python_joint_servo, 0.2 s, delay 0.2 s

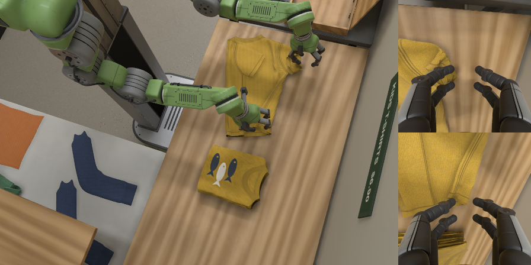R joints -5 -23 61 64 35 -96 14, 540 -135 881, 35 13 -93, 87 32 37, 31, tips 19 -24 147, 18 23 147, -18 24 147, -18 -24 146. L joints -3 23 12 66 146 106 -33, 636 168 860, 23 -1 -97, 97 -5 23, 38, tips 18 27 147, 18 -27 147, -18 -27 147, -18 27 147. Torso joints 770. Base. Camera 657 -511 2052, -25 23 -94, 93 33 -17
right.servo_j([-0.082, -0.404, 1.059, 1.116, 0.608, -1.677, 0.237])
right.gripper.move(0.031)
right.move_thumb(0.019, -0.024, 0.147)
right.move_index(0.018, 0.023, 0.147)
right.move_middle(-0.018, 0.024, 0.147)
right.move_ring(-0.018, -0.024, 0.146)
left.servo_j([-0.056, 0.399, 0.208, 1.154, 2.551, 1.850, -0.577])
left.gripper.move(0.038)
left.move_thumb(0.018, 0.027, 0.147)
left.move_index(0.018, -0.027, 0.147)
left.move_middle(-0.018, -0.027, 0.147)
left.move_ring(-0.018, 0.027, 0.147)
torso.move(0.770)
base.move(0.000, 0.000, 0.000)

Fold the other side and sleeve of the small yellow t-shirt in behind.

right.move_index(0.018, 0.024, 0.147)
right.move_middle(-0.018, 0.024, 0.146)
left.servo_j([-0.026, 0.387, 0.266, 1.135, 2.455, 2.062, -0.760])
left.gripper.move(0.033)
left.move_thumb(0.018, 0.026, 0.146)
left.move_index(0.018, -0.025, 0.146)
left.move_middle(-0.018, -0.025, 0.146)
left.move_ring(-0.018, 0.025, 0.146)
